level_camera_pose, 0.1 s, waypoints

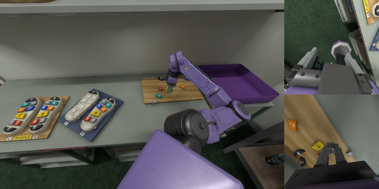R 182 488 480, 1 100 0, -31 0 -95, 23. L -547 286 -93, 0 100 0, 59 0 81, 94. Base. Head -54 48. Camera 1417, 0 75 67, 100 0 0
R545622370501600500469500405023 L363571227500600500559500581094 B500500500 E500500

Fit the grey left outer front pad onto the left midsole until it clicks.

R519621369500600500534500406000 L363572227 E502499
